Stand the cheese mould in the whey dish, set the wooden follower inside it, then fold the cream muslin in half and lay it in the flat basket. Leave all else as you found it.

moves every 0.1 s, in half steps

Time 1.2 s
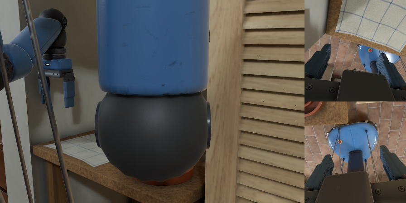C511 R508548398500600501581500441094e503515322 L434545494500600500581500441094e421512420

R500500500500500500460
R501500508501502498460 L509500492504500498500
R504498521505504494460 L523498480508500493500
R510498536509508492500 L543498465514500488500
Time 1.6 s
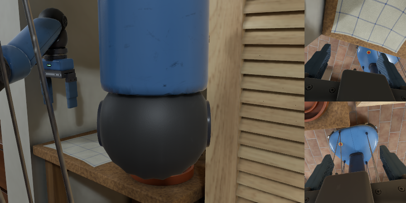C511 R509548402503600503579499439088e503515324 L437545491503600504581500441094e420513416

R513498548512512489500 L559498452522500485500
R517498559515514484460 L569496442525500481500
R518498568519516482472 L574496436526500480500
R518496571519518482500 L576496433525500481500
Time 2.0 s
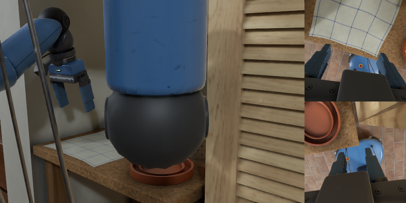C511 R513548415516598514571498430039e503515330 L453544478516596524581501442094e417515397

R520496572519518482500 L578496431520502485500
R516496566518516484500 L578498431514502488500
R514498557514512486500 L576498433509500492500
R512498543512510489500 L572498435504500495500
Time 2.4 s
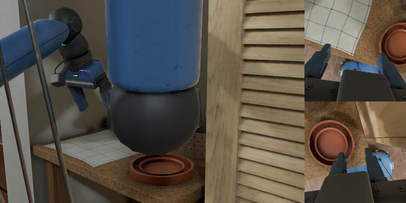C511 R516547429529593523563499422039e503515339 L470543463523591533581501442094e409515385

R509498530508508493500 L563500440
R505498517504504495500 L549500452
L535500466
L521500481
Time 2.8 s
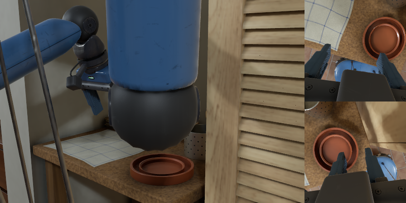C511 R517547432533591524561499420039e503515341 L480543453524591533581500441094e407515386

hold
hold
hold
B501503500
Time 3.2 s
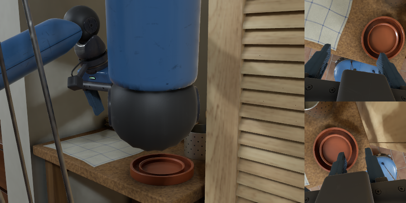C511 R517547432533591524561499421039e503515341 L480543453524591533581500441094e407515387

B504512500
B509524500
R495500506500500500500 B513536500
B517546500
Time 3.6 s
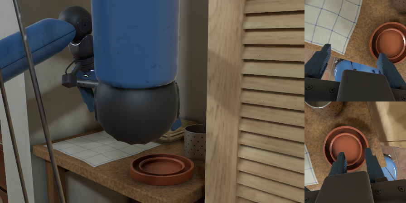C511 R511547442532591525561501421039e497515349 L474543463523591533581501441094e401515395

B519553500
B520556500
B520557500
B520556500
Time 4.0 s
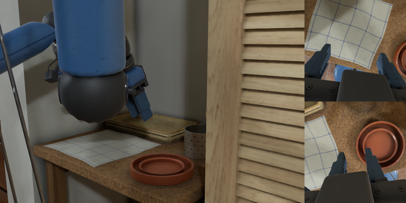C511 R494547466532591524561500421039e482515371 L457544487524591533581500441094e386515417

B519552500
L502498497 B517546500
B514539500
B511529500
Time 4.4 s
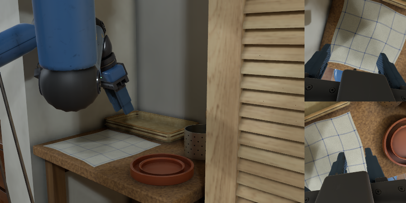C511 R482547483533591524561499421039e469515390 L446544504524591533581500441094e373515436

B507517500
hold
hold
hold
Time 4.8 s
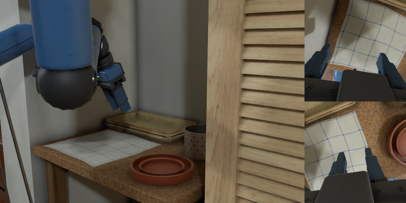C511 R482547485532591524561500421039e467515394 L445543506524591533581500441094e371515440

hold
hold
hold
hold
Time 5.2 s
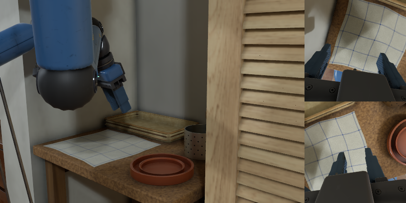C511 R481547485532591524561500421039e467515394 L444543506524591533581500441094e371515439

hold
hold
hold
R518500499499500502500
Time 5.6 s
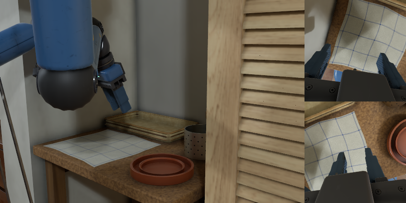C511 R482547485532591524561500421039e467515394 L445543506524591533581500441094e371515440

R537500501498500503500
R559500503495500506500
R574500503494500508500
R588500501493502509500
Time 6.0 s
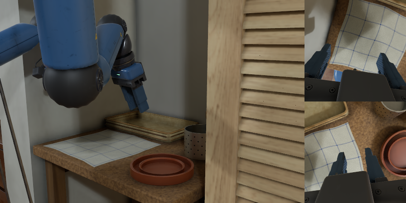C511 R496547485527594521561500421039e469514397 L444543506524591533581500441094e371515439

R594502501493502509500
R597500500493500509500
R596500502494500508500
R584500503494500508500
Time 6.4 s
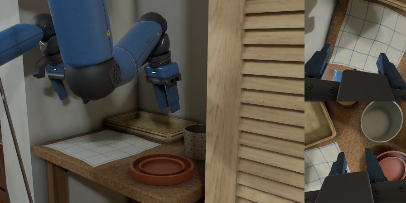C511 R517547486520597515560500420039e476513405 L445543506524591533581500441094e371515439

R571498500495500506500
R553498501496502505500
R536500500498502503500
R516498500
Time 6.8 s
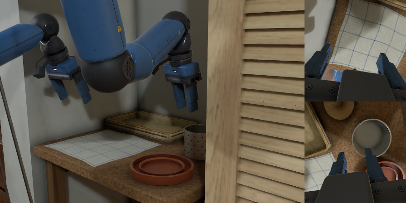C511 R528547486516598513560501420039e482510410 L445543506524591533581500441094e371515439

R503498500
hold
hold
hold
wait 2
